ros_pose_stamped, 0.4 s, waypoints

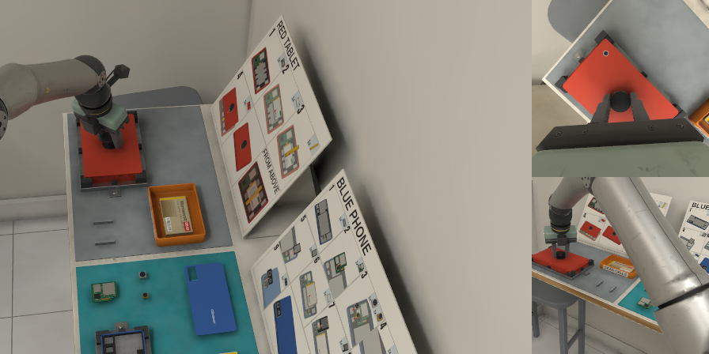R 657 -347 909, 21 -18 -96, -65 -76 0, 34. Base. Camera -677 -301 2106, 68 -21 -70, -21 -97 9
pose: {position: {x: 0.6567, y: -0.3467, z: 0.9091}, orientation: {x: 0.928, y: -0.344, z: 0.133, w: 0.049}}
gripper: {position: 0.0342}
base: {forward: 0.0000, left: 0.0000, turn_left: 0.000}

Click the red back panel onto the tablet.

pose: {position: {x: 0.6567, y: -0.3467, z: 0.8931}, orientation: {x: 0.930, y: -0.340, z: 0.131, w: 0.049}}
gripper: {position: 0.0000}
base: {forward: -0.0001, left: 0.0000, turn_left: 0.000}
